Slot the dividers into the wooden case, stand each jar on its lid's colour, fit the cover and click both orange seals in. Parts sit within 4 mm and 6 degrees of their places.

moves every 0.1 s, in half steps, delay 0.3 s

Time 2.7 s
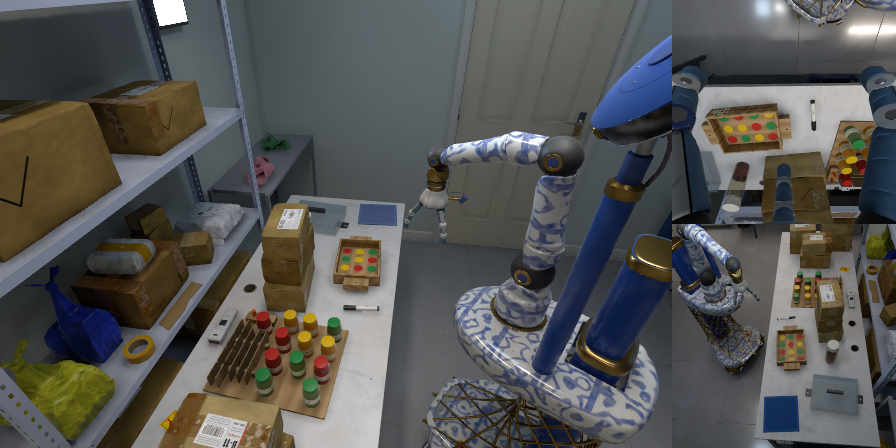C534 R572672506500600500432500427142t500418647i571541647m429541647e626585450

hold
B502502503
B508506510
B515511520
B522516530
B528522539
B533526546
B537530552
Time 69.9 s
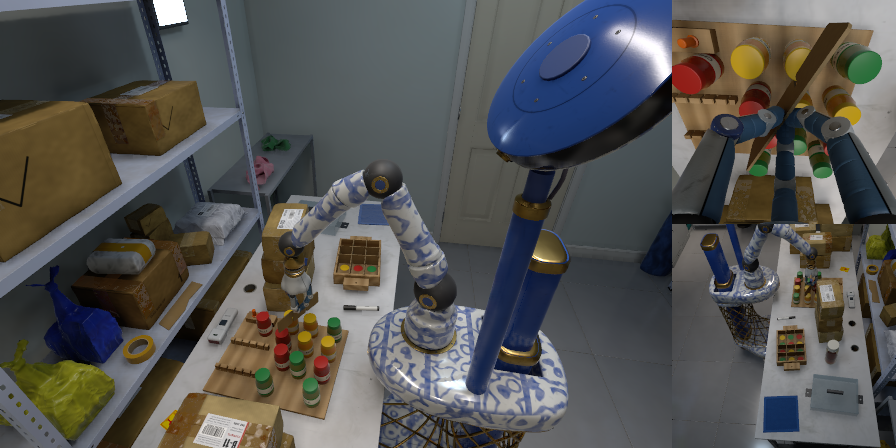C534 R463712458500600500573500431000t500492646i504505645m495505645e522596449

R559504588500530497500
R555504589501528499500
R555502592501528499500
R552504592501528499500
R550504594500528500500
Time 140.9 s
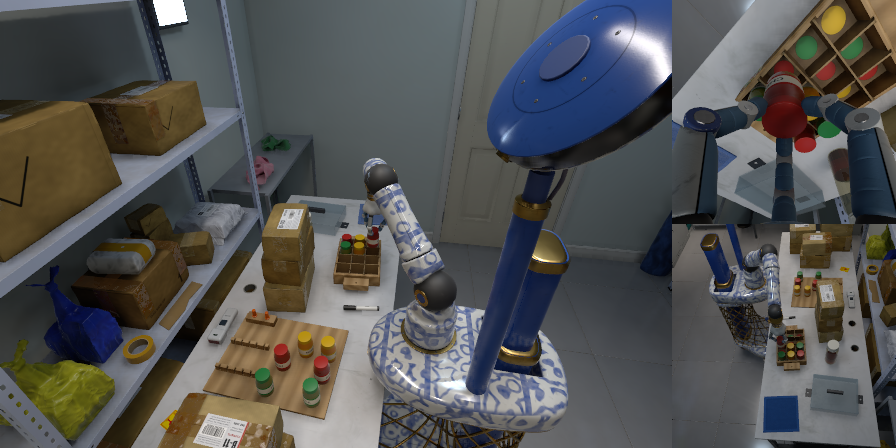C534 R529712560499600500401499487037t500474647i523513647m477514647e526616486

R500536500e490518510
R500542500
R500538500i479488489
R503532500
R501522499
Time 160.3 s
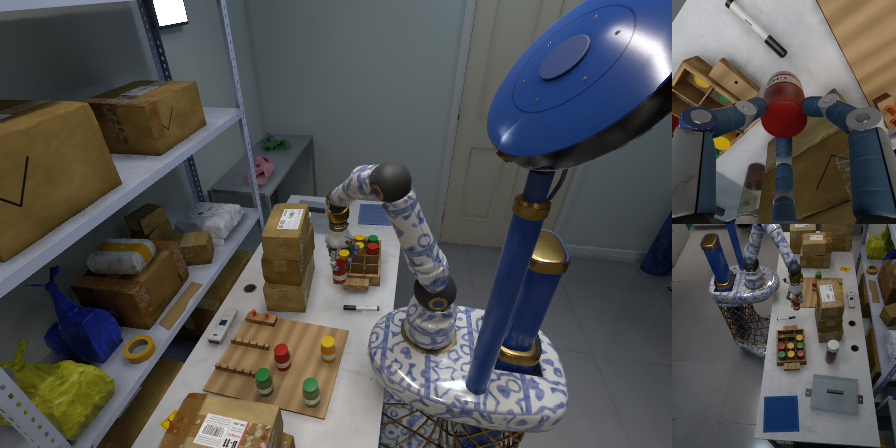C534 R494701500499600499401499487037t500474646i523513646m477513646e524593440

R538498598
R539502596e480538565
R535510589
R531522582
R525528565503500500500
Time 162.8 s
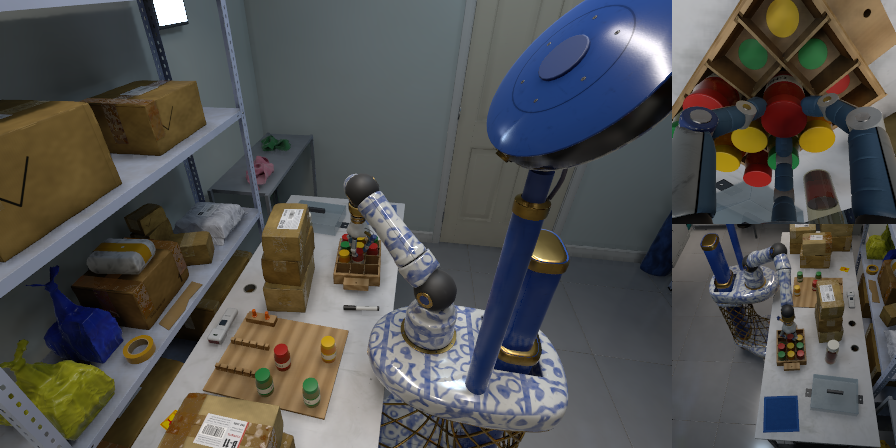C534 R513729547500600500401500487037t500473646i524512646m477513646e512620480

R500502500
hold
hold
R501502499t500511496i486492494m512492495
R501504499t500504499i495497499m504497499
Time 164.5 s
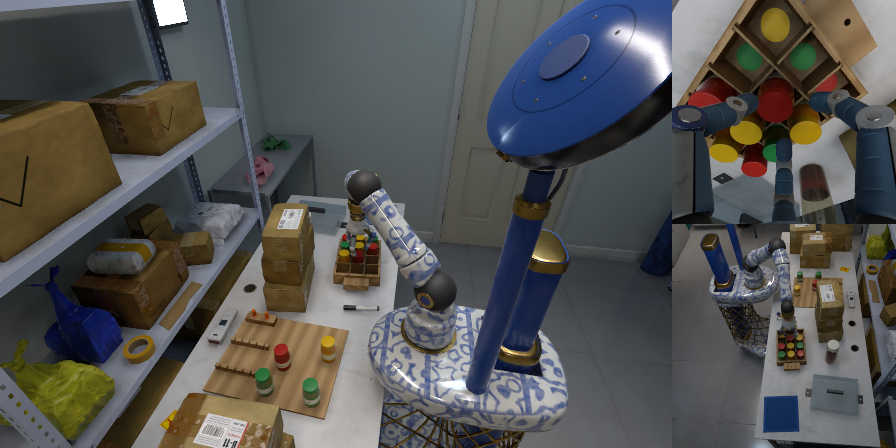C534 R511721543499600500401499487055t500465646i531517646m469518646e513614474

R468494394
R467496395
R467500395e510476434
R467500395
R467500395
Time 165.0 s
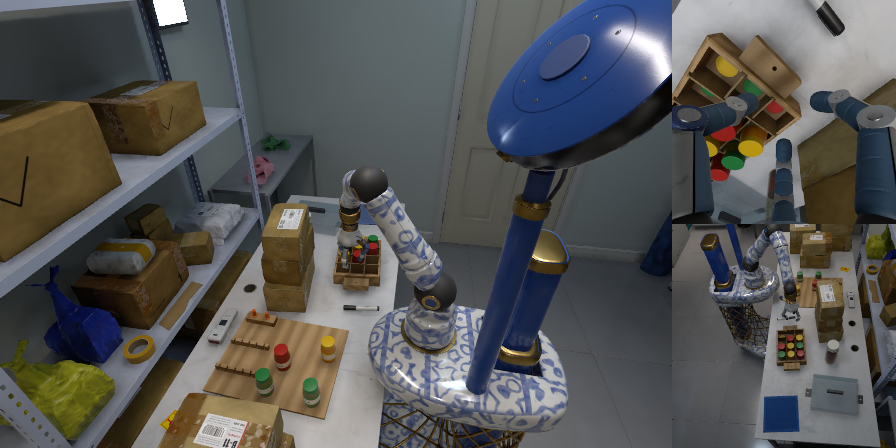C534 R503716515499600501401500487056t500464646i532518646m468518646e515601453

R467500395
R468500397
R468500397
R467498395
R467498395e519492453
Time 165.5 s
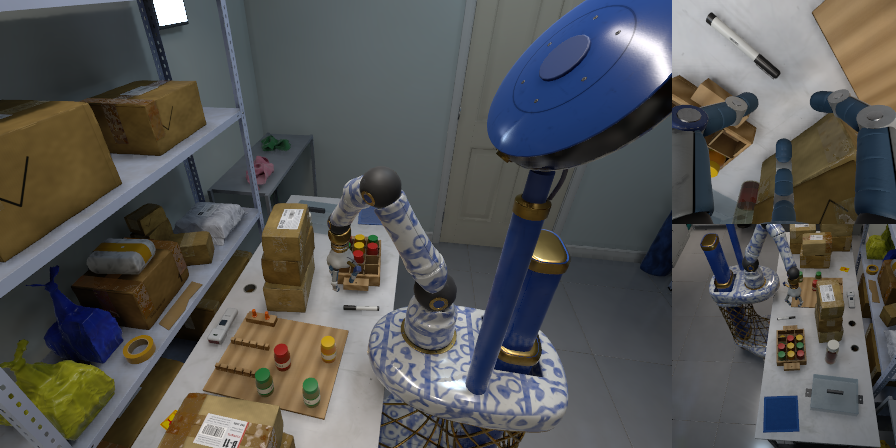C534 R494716486500600501401500487056t500464646i532518646m468518646e520594436

R469498395e516496456
R469498395e517496461
R471496394e516498465
R472496392e514500466
R474496394e512502463
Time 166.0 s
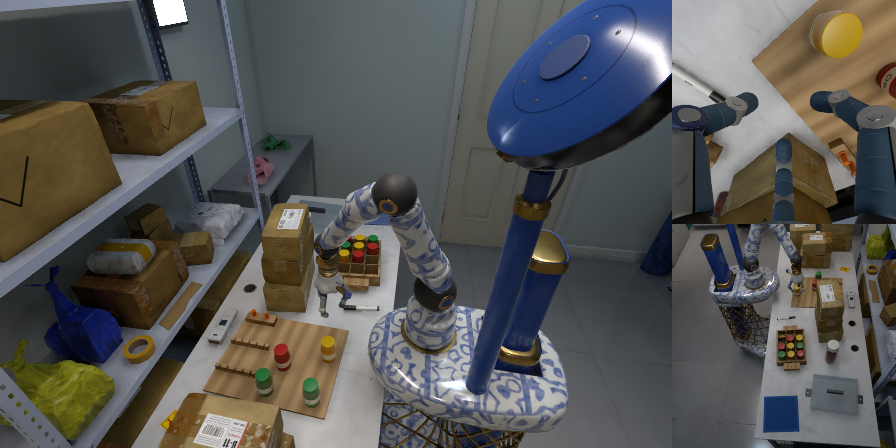C534 R485716457500600501401500487056t500464646i532518646m468518646e526592423

R477498394e507506462
R475502392e502508459
R477508394e496514456
R478518401e488520453
R481526415e482524453
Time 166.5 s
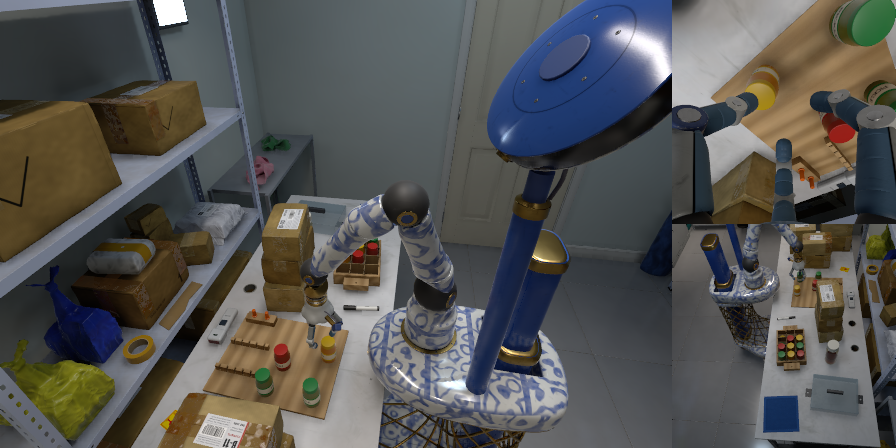C534 R477715428500600501401500487056t500464646i532518646m468518646e530592412

R485532439e478522463
R490532465e476520476
R496520484496500501500e486510489
Re496502499
hold
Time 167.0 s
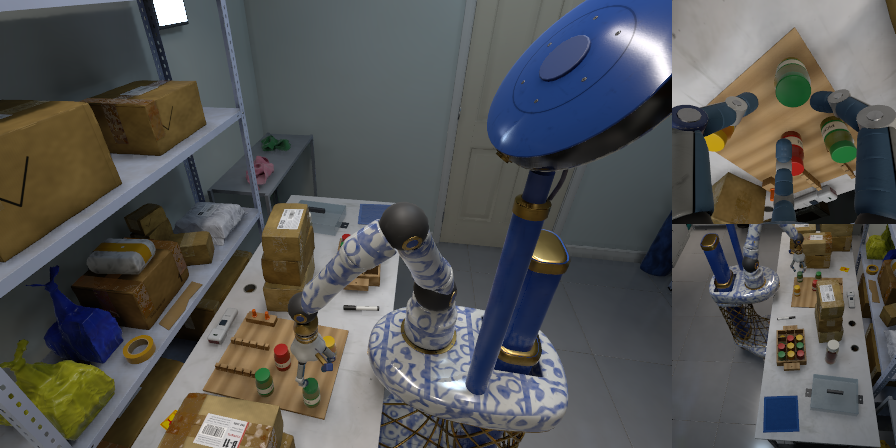C534 R472721404500600501401501487056t500464646i532518646m468518646e526597399

hold
R499514501
R500526503
R500530503
R500530500
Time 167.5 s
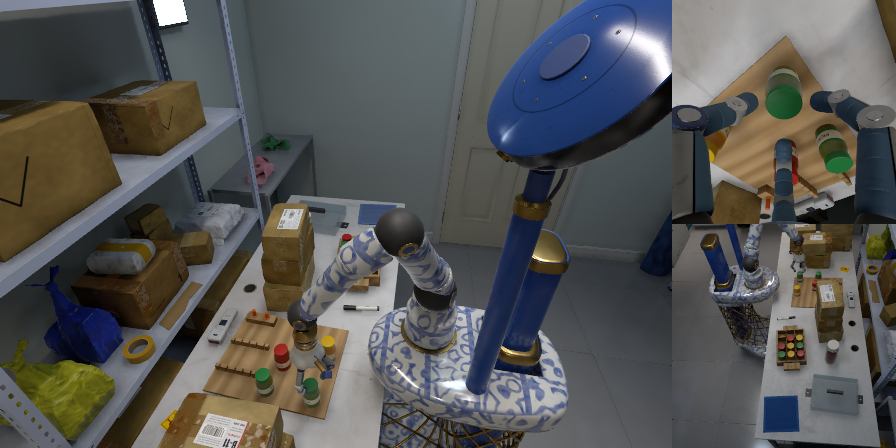C534 R471723402500600500401500487056t500464646i532518646m468518646e524599397

R500524500
R500516500
R500508500
R500502500
hold
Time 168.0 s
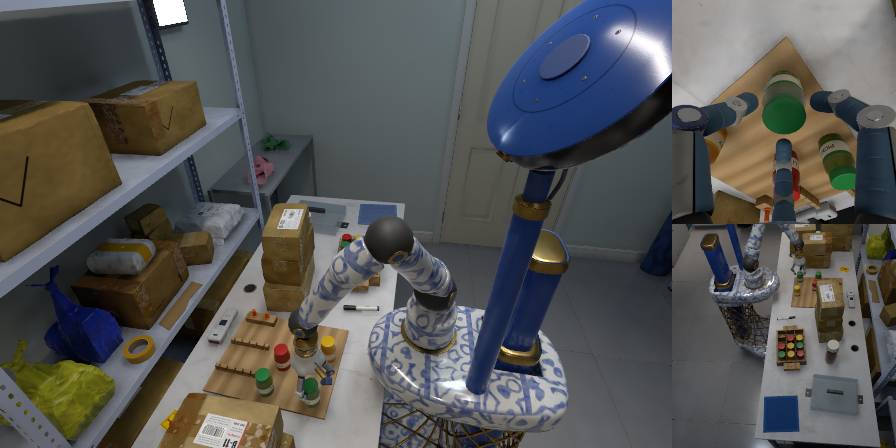C534 R471731402500600500401500487056t500464646i532518646m468518646e519602396

hold
Rt500504500i496498500m505498500
Rt500510500i491495500m509495500
Rt500511500i490495500m510494500
Rt500510500i490495500m509495500
Rt500502499i496498498m505497498
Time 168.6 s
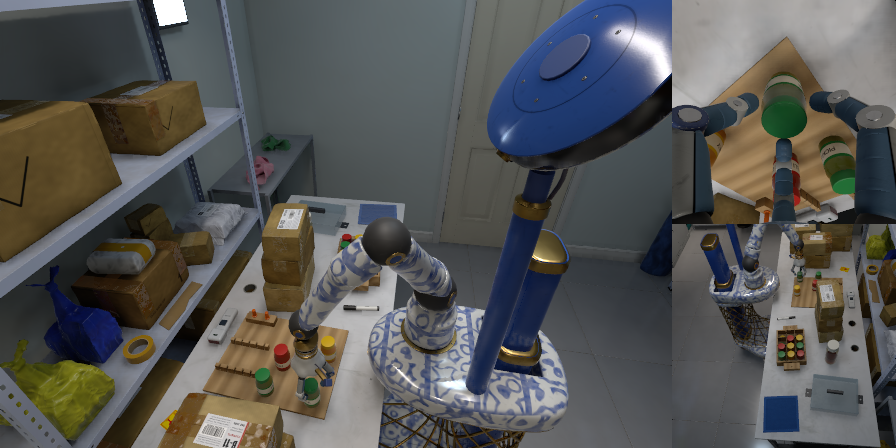C534 R471732402500600500401500487052t500466646i530517646m470517646e518603396

Rt500508496i489494495m513493494
Rt500512494i484491492m517490491
Rt500509496i488493495m513492494
R500488500t500511496i486492494m514491493
R500468500t500512495i484491492m516490492
R501448510t500514494i482490491m518489491
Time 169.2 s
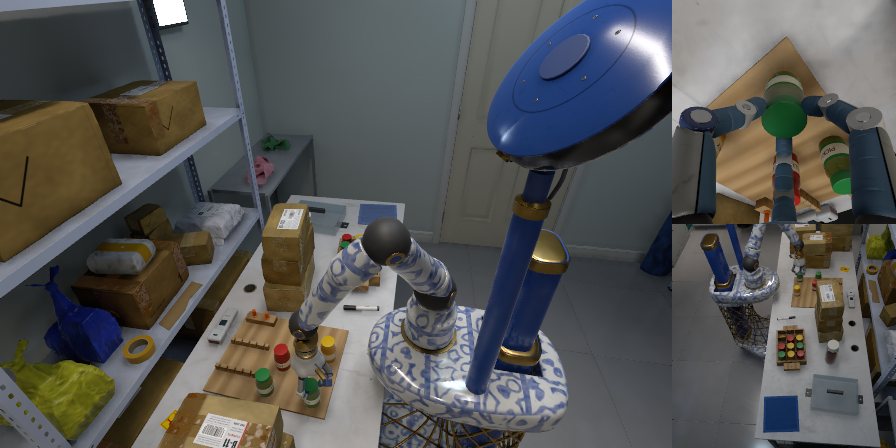C534 R471732402500600500401500487038t500473646i524513646m477514646e518603396

R503430528
R505428551i482491492
R508436574501500499500
R509446589
R512456598
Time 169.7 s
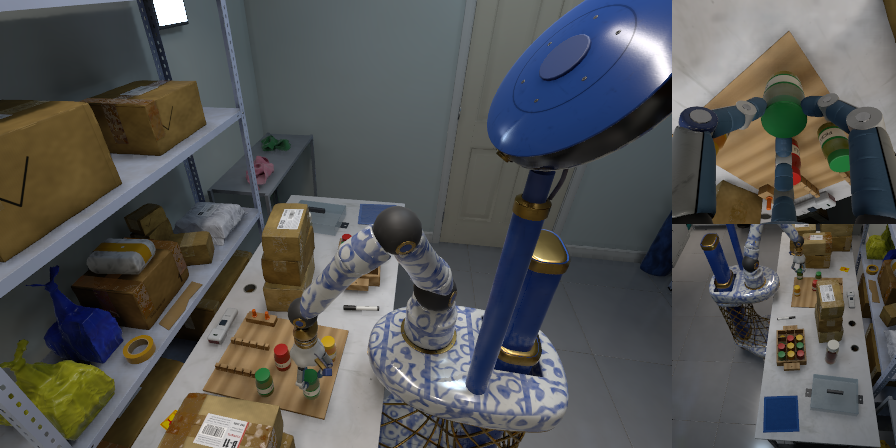C534 R471722405500600499401499487037t500474645i523513646m477513646e525597400

R514468602
R515480606e507494533
R518490606
R522496605
R526498606
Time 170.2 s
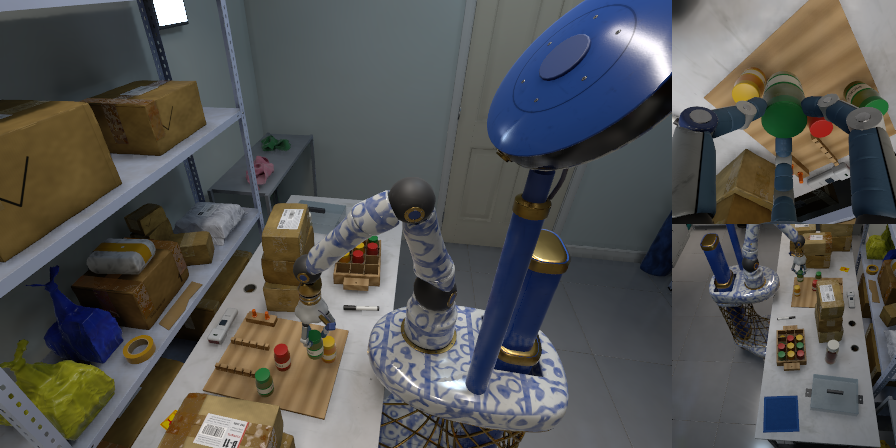C534 R474708428500600499401500487037t500474645i523513646m477513646e533590415

R531498605
R535496603
R539494599503500500500
R545492596i483490492
R548490596e489504525
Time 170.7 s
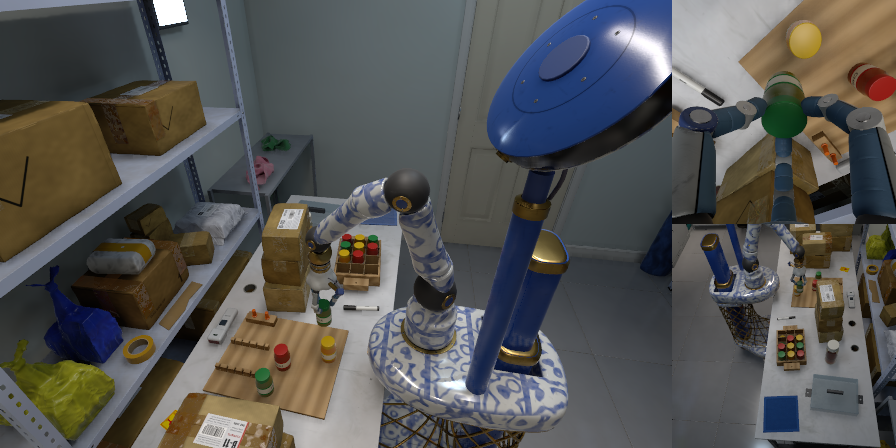C534 R481707457500600499401500487037t500474645i523513646m477513646e531590423

R549488595
R549488595
R552488595
R550488594
R549488592
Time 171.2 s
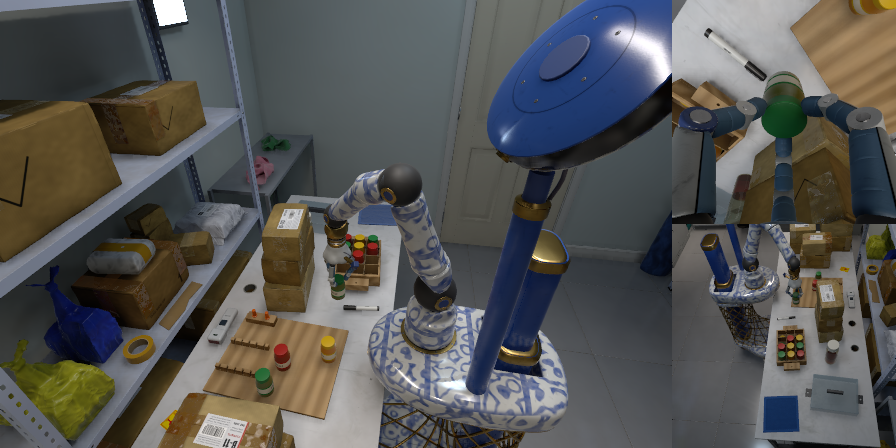C534 R493705484499600499401499487037t500474645i523513646m477513646e529590432

R550488594
R552488592e474520551
R552490592
R550494591
R552498592501500499500
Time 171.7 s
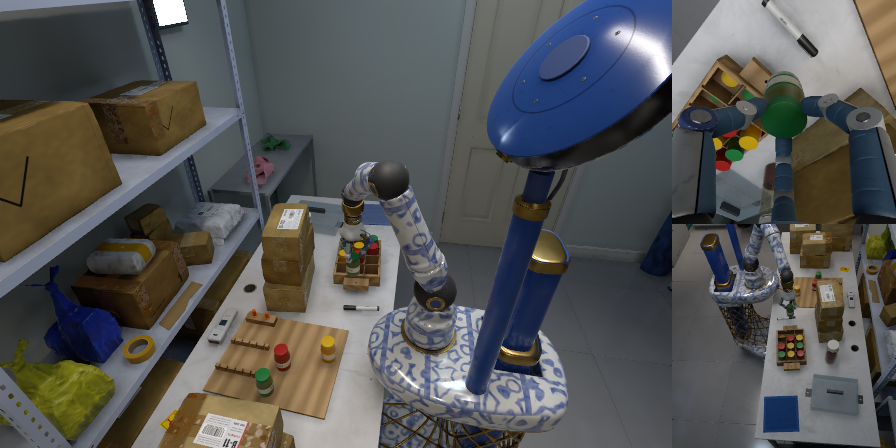C534 R507702510499600499401499487037t500474645i523513646m477513646e524594444

R549506589
R545518582
R535526564
R524528541e494530540
R511522523
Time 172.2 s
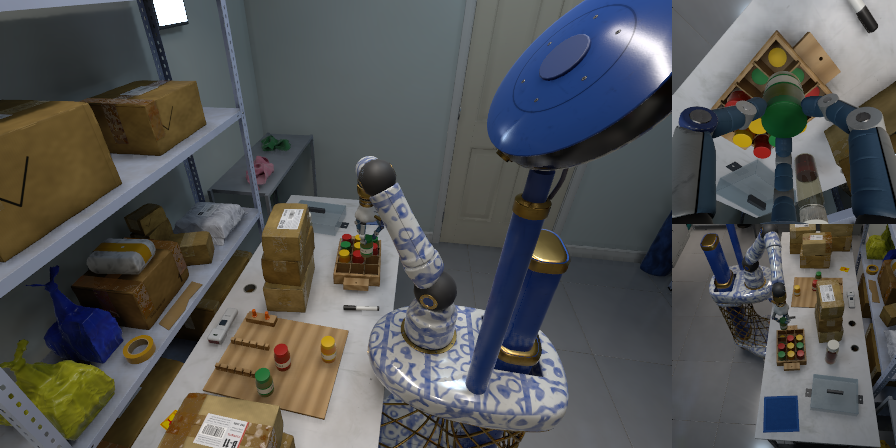C534 R522701535500600499401500487037t500474645i523513646m477513646e520602463

hold
R500500500
hold
hold
R500516500
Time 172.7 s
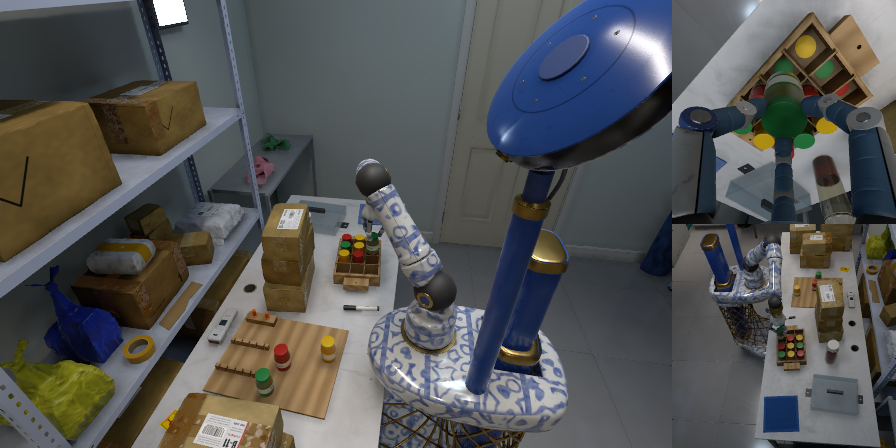C534 R527708546500600499401500487037t500474645i523513646m477513646e519609473

R500536500501500501500i483489492
R500546500
R500546500
R500538500
R500532500499500501500
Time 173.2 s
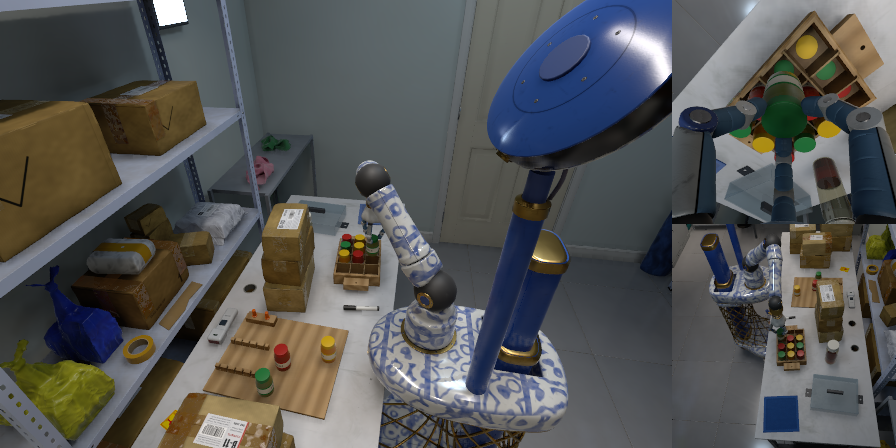C534 R527712546500600500401500487037t500474645i523513646m477513646e518610474

R500534500
R499542499
R501540499e490520513
R501532499
R500522500
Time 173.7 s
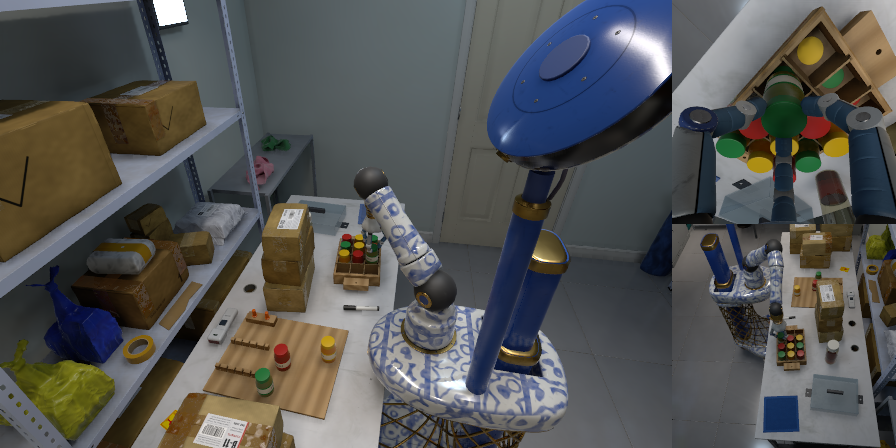C534 R527723546499600499401499487037t500474645i524512646m477513646e517615479

R500514500
R500506500
R500502500
hold
hold
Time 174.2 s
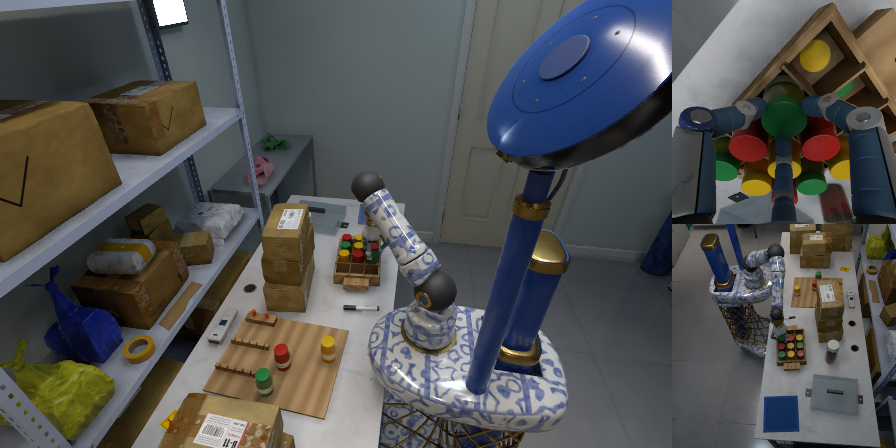C534 R527732546499600499401499487037t500474645i524512646m477513646e516619482

R501502499t500507497i491494496m509494496
R500504497t500501500i499500500m501500500
Rt500499500i501500500m499500500
R500502500t500499500i501501500m499501500
Rt500498500i502501500m499501500
R500496500t500497500i502501500m498501500
R500478500t500492500i506504500m494504500
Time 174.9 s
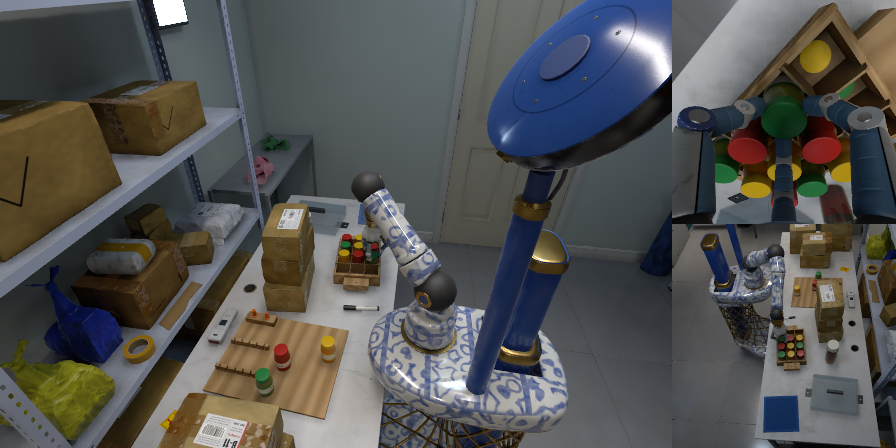C534 R527732546499600500401499487040t500472646i525513646m475514646e516619483

R497462497t500494500
R492450483t500496501i504503501
R482446467
R469454446
R458466426t500499500e488458431
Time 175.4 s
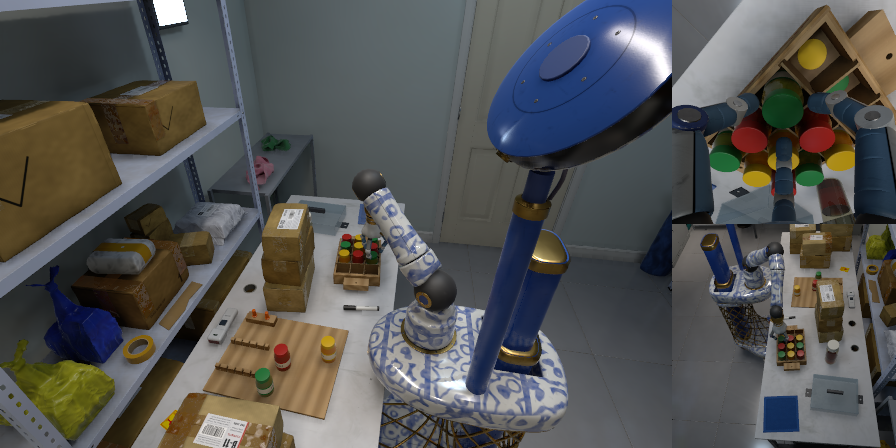C534 R527726545499600500401499487054t500465646i530517646m470518646e516617481

R451478416e488462425
R448488413e493466428
R450494412e498470432
R447496412
R445498413
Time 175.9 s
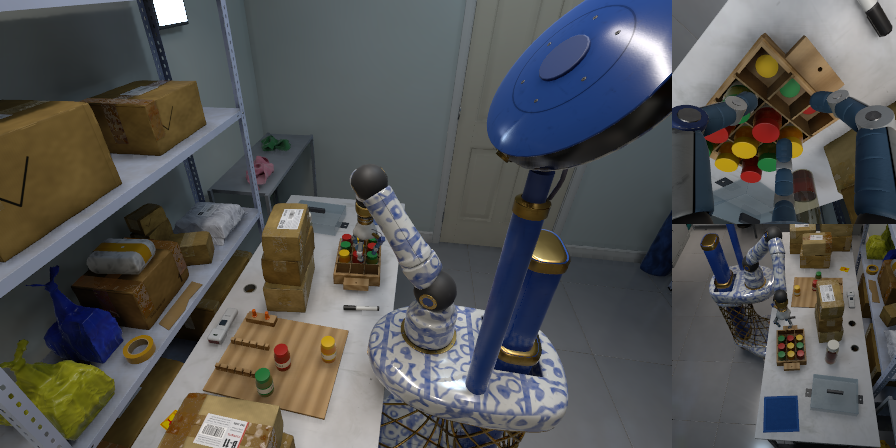C534 R516717527499600500401499487056t500463646i531518647m469518646e515605464

R445498413
R445498413
R445500413e502490442
R443500413e499492442
R441498415
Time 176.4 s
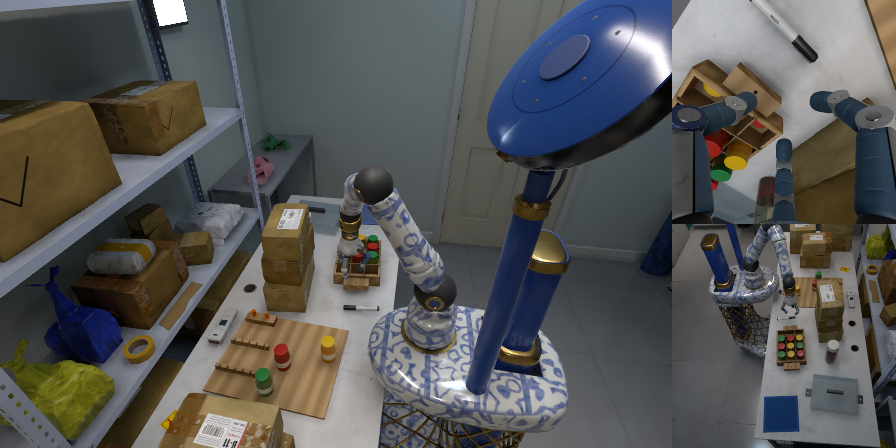C534 R502716503499600500401499487057t500463646i531518647m469518646e516598446

R441498418
R440498419
R438496418
R437496419
R437498422e488510453
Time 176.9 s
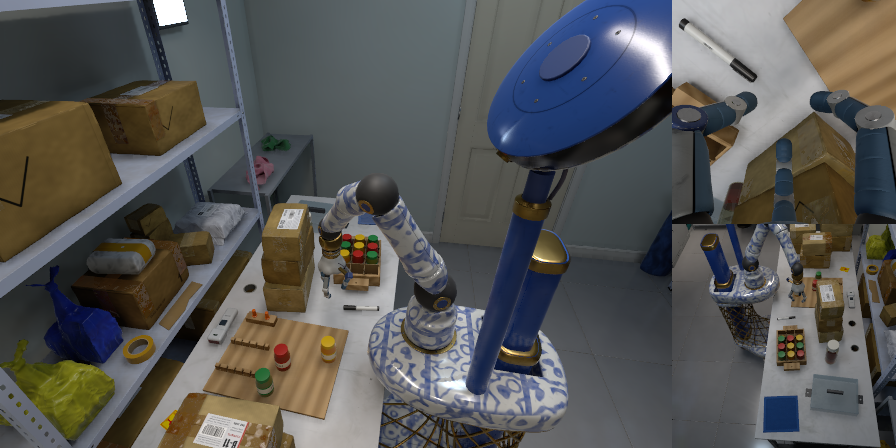C534 R486716479499600500401499487057t500463646i531518647m469518646e517596431

R435498420
R434498419500500500500
R434500422
R435506423
R435510423
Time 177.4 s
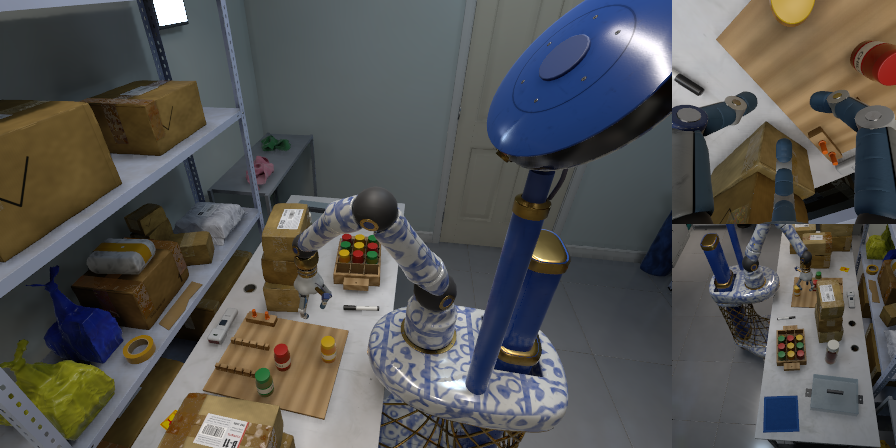C534 R468715457500600500401500487057t500463646i531518647m469518646e515598418

R440520430
R448528442e468536467
R463532460
R480530477
R492518491
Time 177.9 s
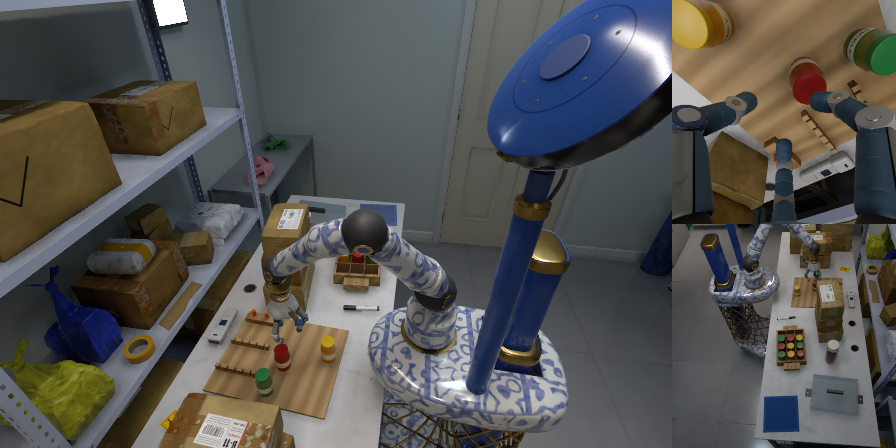C534 R450718437500600501401500487057t500463646i531518647m469518646e508605407

R499506499
hold
hold
hold
hold
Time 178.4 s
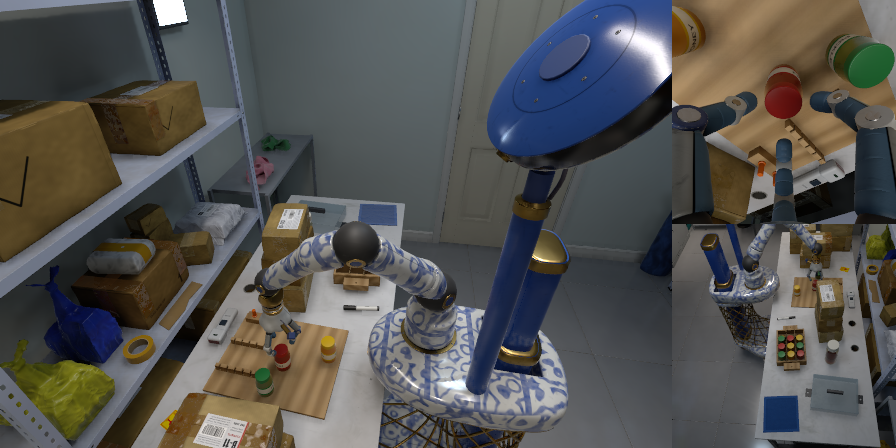C534 R446724432500600501401500487057t500463646i531518647m469518646e503610403

R500512500
R500524500499500499500
R501530501
R501530499
R501524499
R500516500
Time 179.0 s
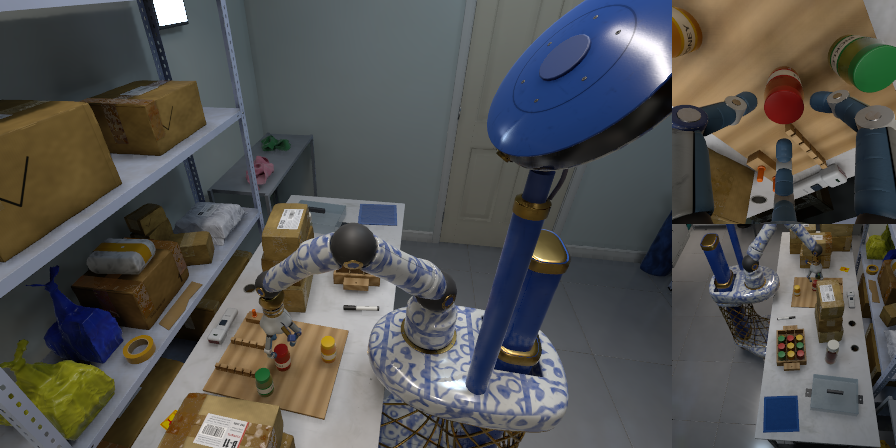C534 R446727432500600500401500487057t500463646i531518647m469518646e502611404

R500508500
hold
hold
hold
Rt500505500i495497500m504497500
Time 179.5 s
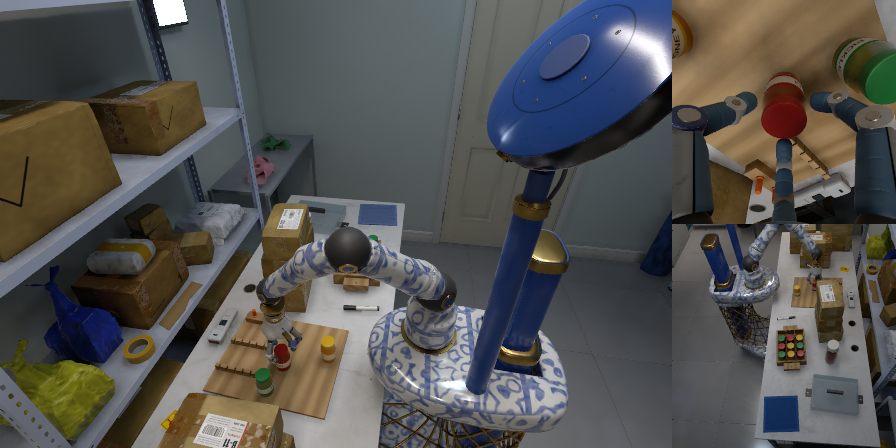C534 R447732432500600500401500487057t500463646i531518647m469518646e499614404

Rt500511500i490494500m509495500
Rt500512500i489494500m510494500
Rt500505500i498499499m504498500
Rt500503498i493496497m506496498
Rt500509496i485492493m514492494
Rt500515494i479488490m520488490
Rt500515494
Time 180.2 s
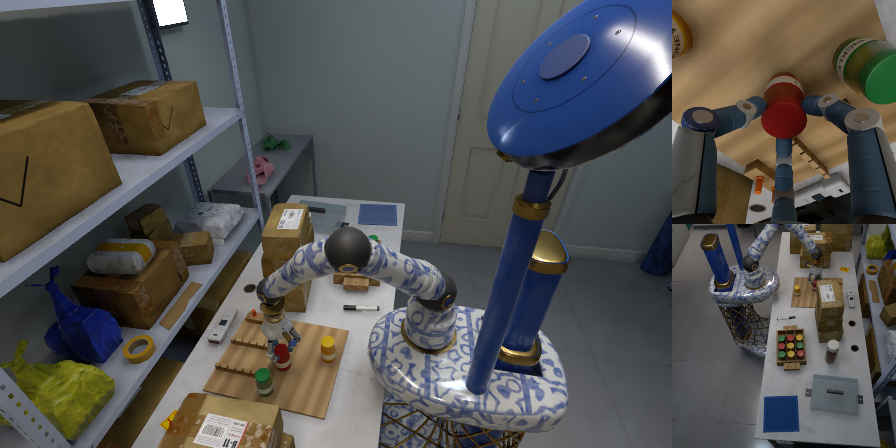C534 R447732432500600500401500487040t500472647i525514647m475515647e499614404

R501488501m519490491
R501470501
R506452506
R515438518e535468504
R529434538e540462514
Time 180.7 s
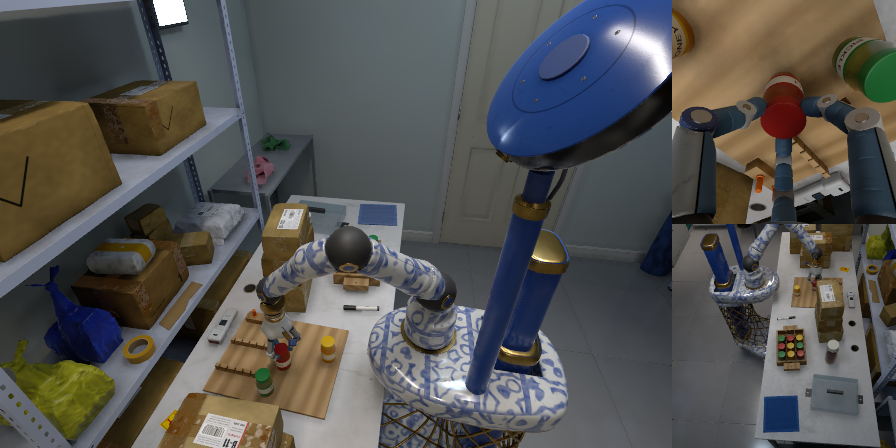C534 R447730432500600500401500487037t500473646i523513646m476513646e500613404

R545442557
R555454570
R560464575
R563470578
R563476581
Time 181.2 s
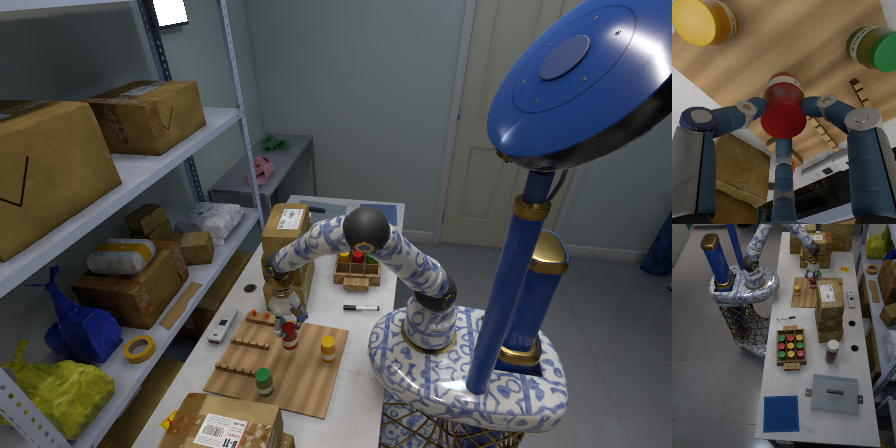C534 R454715442500600500401500487037t500473646i523513646m476514646e509604408

R562478582e524482533
R557480584
R553480585
R549480589
R542482594
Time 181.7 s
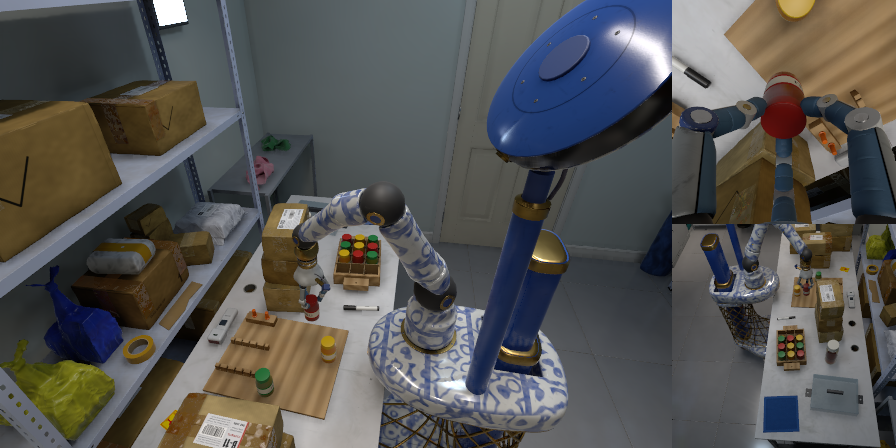C534 R472708464500600499401500487037t500473646i523513646m476514646e519596419

R536484596503500500500
R533484596e479510538
R531484599e473516541
R528486596e474520548
R529488598
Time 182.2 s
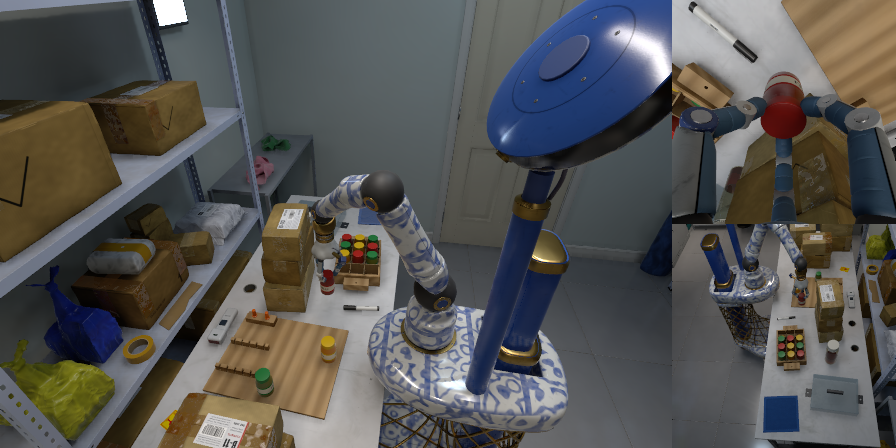C534 R484703489500600500401499486037t500473646i523513646m476514646e520594431

R528490599
R528496599
R525506593
R522518585
R518526567e478538552
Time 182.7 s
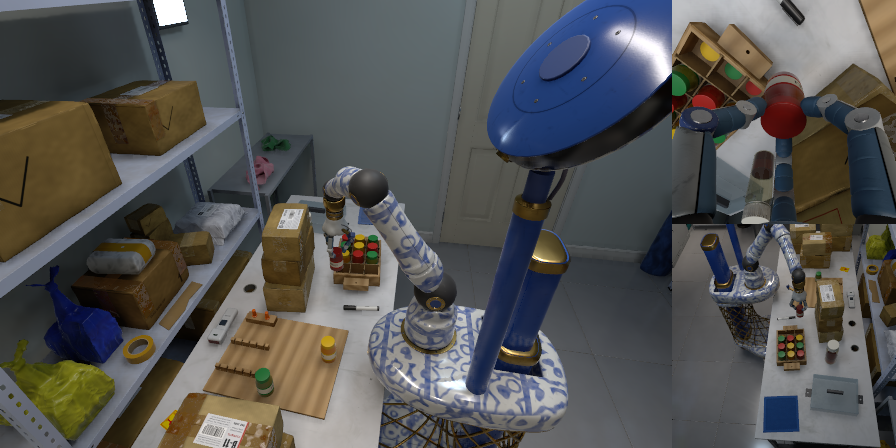C534 R492700516500600500401500487037t500473646i523513646m476514646e513600445

R511528542e483530534
R506522520e491516520
R503510506i482489491m519489490e499504507
hold
hold
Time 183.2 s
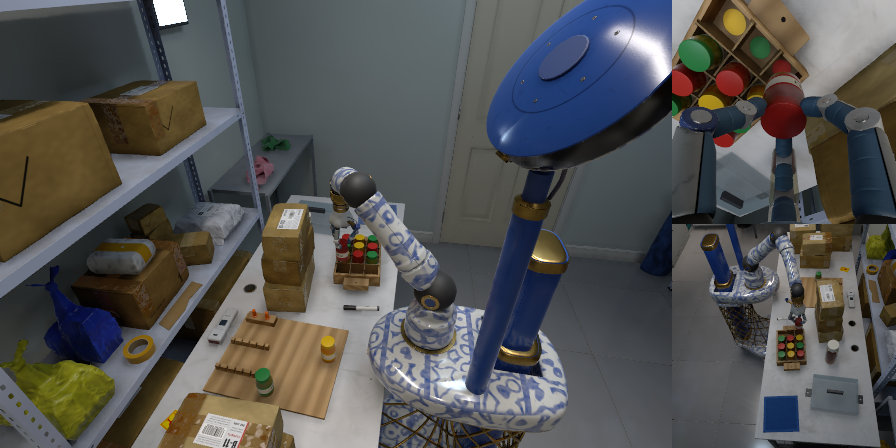C534 R496707534500600499401500487037t500473646i523513646m476514646e508609461

hold
R500498500
R500508500
R500528500500500497500
R499542501499500496500
R499546501
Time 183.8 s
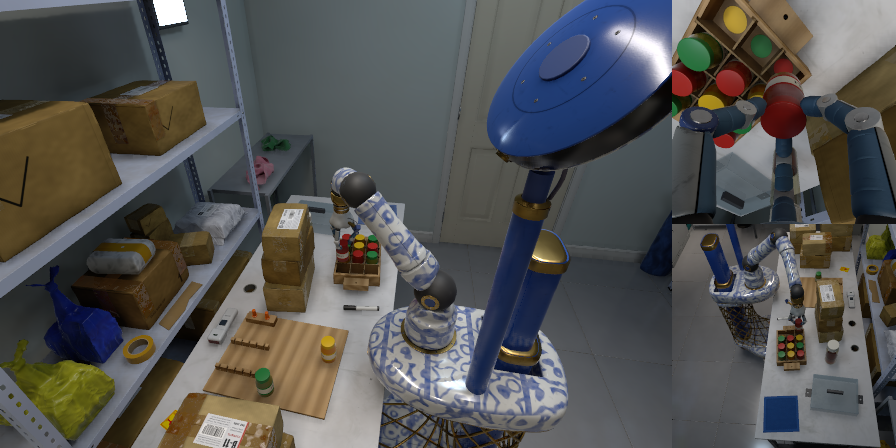C534 R497708535500600500401500487037t500473646i523512646m477513646e508610462

R499542499
R501534499
R500532500
R500538500m518489491
R500540500
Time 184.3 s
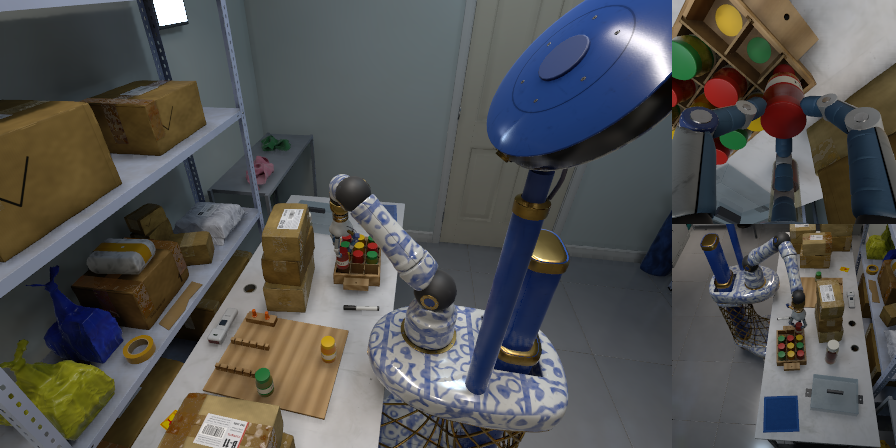C534 R496718535502600499401502487037t500473646i523512646m477513646e504615465

R500536500
R500528500e490518507
R500518500e491512503
R499510499
R501504499
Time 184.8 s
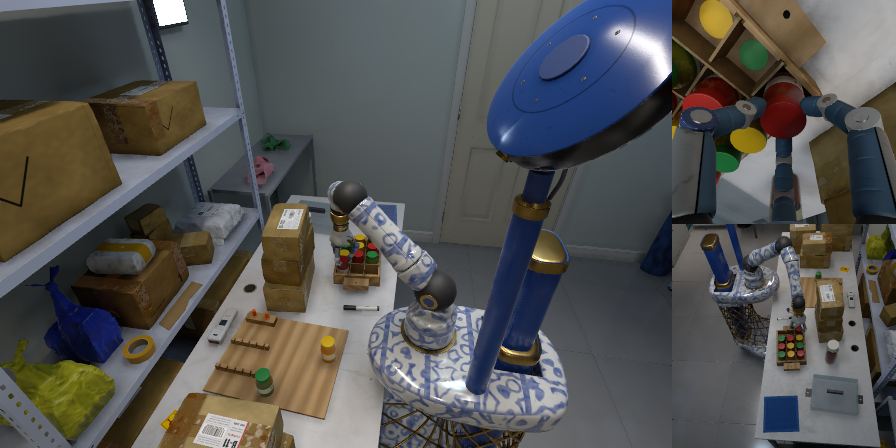C534 R496729535502600499401501487037t500473646i523512646m477513646e502620469

hold
R500500500
hold
hold
R500502500t500511496i486492494m514491494
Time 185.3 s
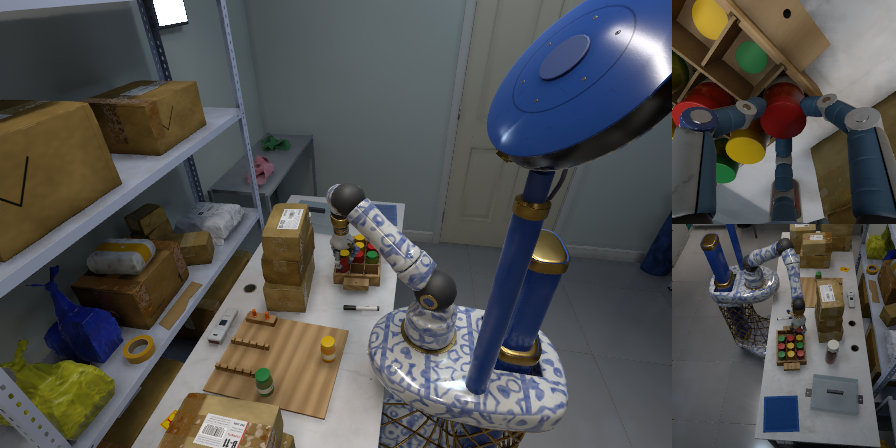C534 R496732535501600500401501487037t500473646i523512646m477513646e501621469

R500504500t500504499i495497499m505497499
Rt500499500i501500500m499500500
Rt500499500i501501500m499501500
R500502500t500498500i502501500m499501500
R500496500t500498500i502501500m499501500
R500480500t500494500i506503500m495503500
R499462496t500494500i506504500m494504500
R496448482m495503500
R493444465
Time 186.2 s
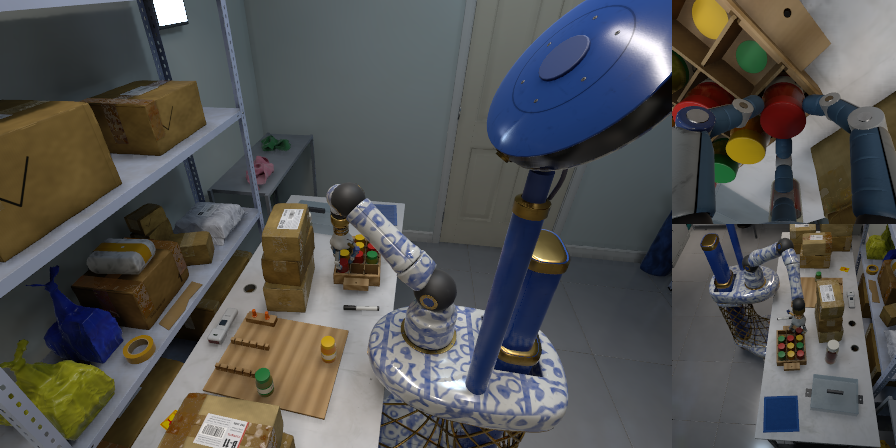C534 R496731535501600500401501487043t500470646i526514646m474515646e501621469

R485452439t500499500
R479464416e507456428
R477476405e508460425
R474484402i500501500e513464428
R474490402e516468431
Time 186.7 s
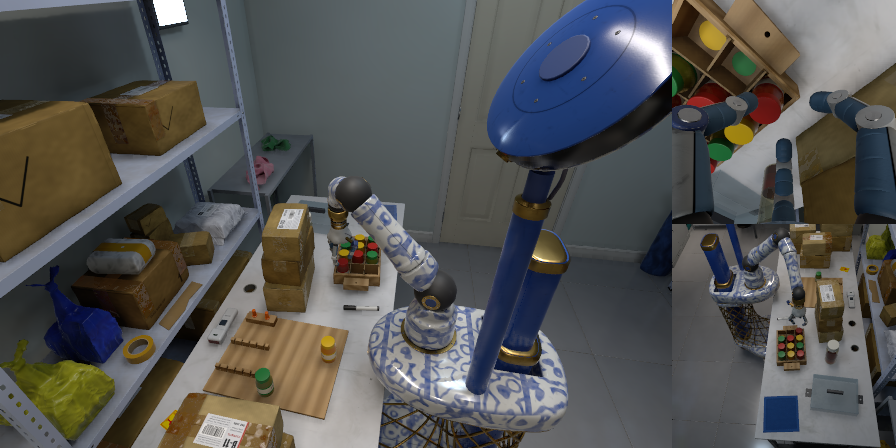C534 R494718525501600500401501487056t500464646i531518646m469518646e504612460

R474494399e517472435
R474496399499500501500e520476438
R472498401
R469498404
R467498404
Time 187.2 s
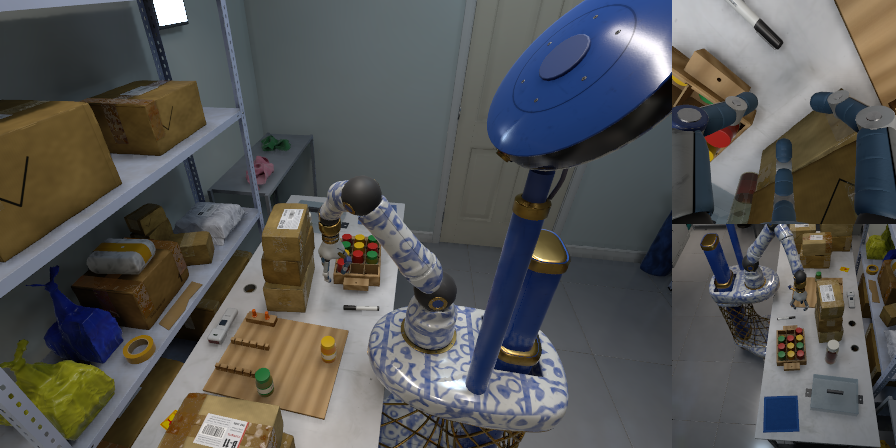C534 R487715497501600500401501487056t500464646i531518646m469518646e508602440

R461498404
R455498406
R450498409e503504452
R447498412e497510452
R444498415e495512455
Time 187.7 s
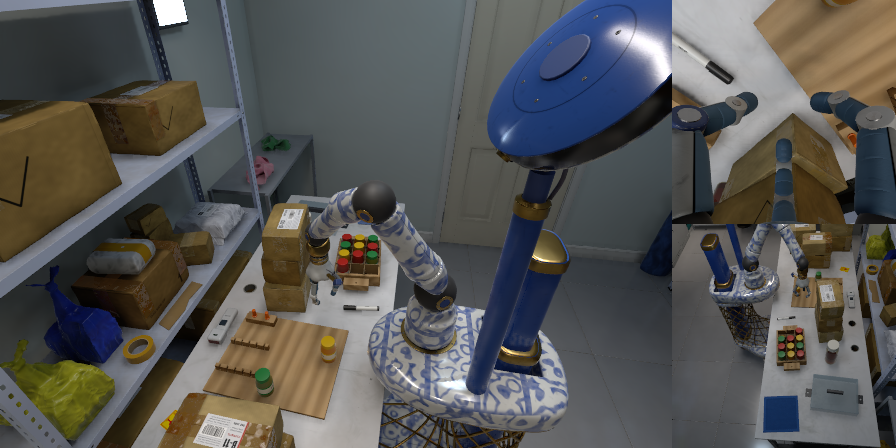C534 R477714470501600500401501487056t500464646i531518646m469518646e514597425

R443498416e492514458
R440498416e490516459
R440498416e489518460
R440500416e486522460
R441504418e483526460
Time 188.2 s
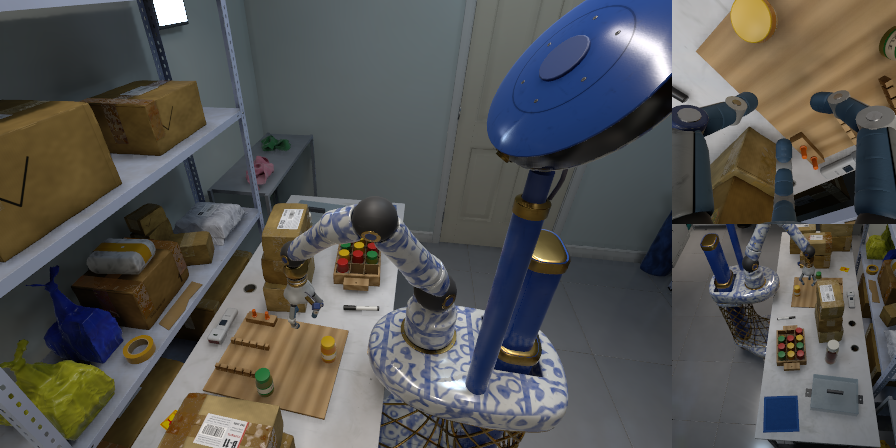C534 R462714446501600500401501487056t500464646i531518646m469518646e514600411

R440508419e480530463
R441514420e478534463
R447522426e475538466
R455530438e476538473
R468534456499500504500e479532481
